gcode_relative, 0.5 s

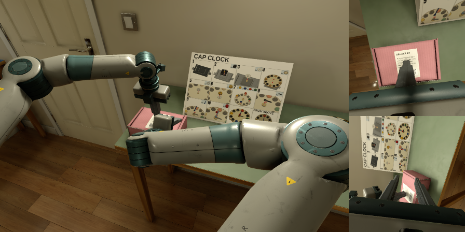R 639 -99 145, 85 3 -52, -52 -1 -85, 49. L 727 22 92, 16 1 -99, 3 -100 0, 0. Base. Camera 166 -305 644, 69 31 -65, 37 -93 -4

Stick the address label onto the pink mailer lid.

T1 G91 G1 X-2.2 Y-13.7 Z2.8
T2 G91 G1 X-0.9 Y-0.3 Z-5.5 A0.1 B-0.2 C0.0 S0.0
